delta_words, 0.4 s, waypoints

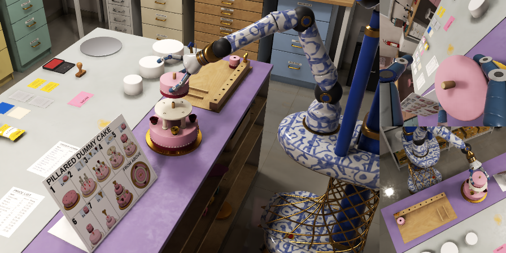R -76 937 1588, -81 57 16, 56 82 -12, 130, tips 0 -72 147, 64 36 146, -64 36 146. Base. Camera 1245, 0 60 80, 100 0 0

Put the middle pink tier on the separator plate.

R left 8 down 19 near 26 ccw 2 close 15t500500500i481497503m519497503 B500500500
